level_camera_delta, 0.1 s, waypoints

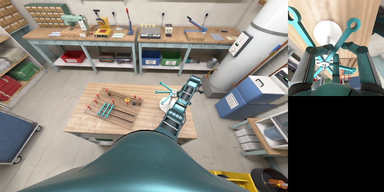R 315 658 447, -15 99 -1, -72 -12 -69, 27, tips 0 -17 152, 21 12 153, -21 12 153. Base. Head 3 55. Camera 1682, 0 82 58, 100 0 0

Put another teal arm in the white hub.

R500480500499501500503t500495500i499500500m500500500 B500500500 E501500
